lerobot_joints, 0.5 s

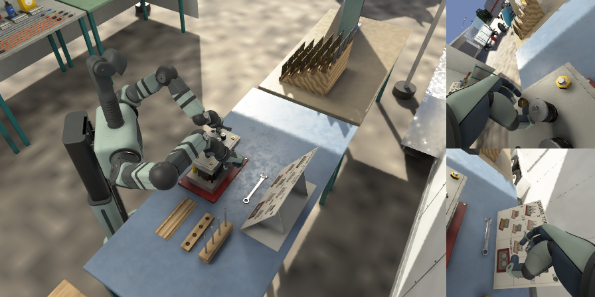R joints 143 43 52 117 57 0 -24, 502 -196 281, -1 1 -100, 99 10 -1, 15, tips 14 20 91, 15 58 92, 6 37 62, -9 33 55. L joints 136 -14 37 95 64 -29 63, 500 106 200, 0 0 -100, -42 -91 0, 15, tips 14 -20 91, 14 -58 91, 5 -37 63, -8 -34 55. Torso joints 723. Base. Camera 285 -1114 1428, 12 66 -74, 98 -20 -1
{"right_j1.pos": 143.2, "right_j2.pos": 42.6, "right_j3.pos": 51.8, "right_j4.pos": 117.4, "right_j5.pos": 57.2, "right_j6.pos": -0.4, "right_j7.pos": -24.2, "right_grip.pos": 18, "right_thumb_x.pos": 14.3, "right_thumb_y.pos": 20.0, "right_thumb_z.pos": 91.0, "right_index_x.pos": 14.5, "right_index_y.pos": 57.8, "right_index_z.pos": 91.7, "right_middle_x.pos": 5.6, "right_middle_y.pos": 36.7, "right_middle_z.pos": 62.2, "right_ring_x.pos": -8.5, "right_ring_y.pos": 33.4, "right_ring_z.pos": 54.9, "left_j1.pos": 135.8, "left_j2.pos": -14.3, "left_j3.pos": 36.9, "left_j4.pos": 95.3, "left_j5.pos": 64.3, "left_j6.pos": -28.7, "left_j7.pos": 62.6, "left_grip.pos": 18, "left_thumb_x.pos": 14.1, "left_thumb_y.pos": -20.3, "left_thumb_z.pos": 90.7, "left_index_x.pos": 14.1, "left_index_y.pos": -58.5, "left_index_z.pos": 91.5, "left_middle_x.pos": 5.2, "left_middle_y.pos": -36.5, "left_middle_z.pos": 62.5, "left_ring_x.pos": -8.3, "left_ring_y.pos": -34.0, "left_ring_z.pos": 55.2, "t1.pos": 722.6, "forward.pos": 0.0, "left.pos": 0.0, "turn_left.pos": 0.0}

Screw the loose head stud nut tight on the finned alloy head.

{"right_j1.pos": 143.2, "right_j2.pos": 42.6, "right_j3.pos": 51.8, "right_j4.pos": 117.4, "right_j5.pos": 57.2, "right_j6.pos": -0.4, "right_j7.pos": -24.2, "right_grip.pos": 18, "right_thumb_x.pos": 14.5, "right_thumb_y.pos": 19.8, "right_thumb_z.pos": 90.9, "right_index_x.pos": 14.5, "right_index_y.pos": 57.8, "right_index_z.pos": 91.6, "right_middle_x.pos": 5.6, "right_middle_y.pos": 36.7, "right_middle_z.pos": 62.4, "right_ring_x.pos": -8.6, "right_ring_y.pos": 33.9, "right_ring_z.pos": 54.3, "left_j1.pos": 135.7, "left_j2.pos": -14.3, "left_j3.pos": 36.9, "left_j4.pos": 95.2, "left_j5.pos": 64.3, "left_j6.pos": -28.6, "left_j7.pos": 62.6, "left_grip.pos": 6, "left_thumb_x.pos": 14.4, "left_thumb_y.pos": -25.8, "left_thumb_z.pos": 90.8, "left_index_x.pos": 14.3, "left_index_y.pos": -51.1, "left_index_z.pos": 91.6, "left_middle_x.pos": 5.2, "left_middle_y.pos": -36.6, "left_middle_z.pos": 62.7, "left_ring_x.pos": -8.3, "left_ring_y.pos": -34.0, "left_ring_z.pos": 54.6, "t1.pos": 722.6, "forward.pos": 0.0, "left.pos": 0.2, "turn_left.pos": 0.0}
